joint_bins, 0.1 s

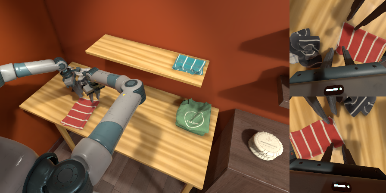R joints 85 13 -103 77 -92 61 11, 693 27 65, 10 22 -97, 81 -59 -4, 35. L joints 80 29 -94 73 94 -68 -24, 723 147 61, 2 -24 -97, -91 -40 8, 35. Torso joints 739. Base. Camera -31 -462 983, 66 13 -74, 21 -98 2

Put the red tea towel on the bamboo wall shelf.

126 127 129 122 130 128 120 70 129 126 125 127 129 129 128 70 129 128 128 128
